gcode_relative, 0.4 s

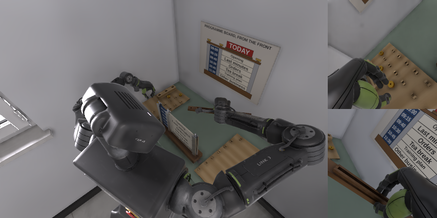R 561 -78 206, 29 9 -95, 91 29 30, 18, tips 15 30 124, 24 63 125, 7 63 125, -10 43 56, -22 42 51. L 542 380 145, 0 0 -100, -86 50 0, 16, tips 15 -31 124, 23 -62 126, 6 -62 126, -10 -40 66, -21 -39 59. Base. Camera -80 -245 939, 52 44 -73, 53 -84 -12

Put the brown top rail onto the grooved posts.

T1 G91 G1 X-31.5 Y20.7 Z34.3 A-0.5 B0.0 C28.0 S3.3
T2 G91 G1 X-0.2 Y-0.3 Z0.2 A0.0 B0.0 C0.0 S16.9
